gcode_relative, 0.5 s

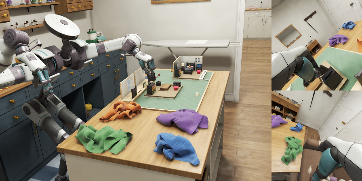R 523 -605 300, 1 1 -100, 93 -36 1, 119, tips 21 -14 152, 30 130 154, 6 130 155. L 733 153 156, 30 4 -95, -93 23 -29, 0, tips 22 -46 153, 25 -68 155, 8 -56 79. Base. Camera 1431 -1428 670, -43 83 -34, 90 44 -7

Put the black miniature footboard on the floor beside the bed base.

T2 G91 G1 X24.0 Y6.2 Z-6.8 A-2.8 B-2.6 C40.9 S0.0
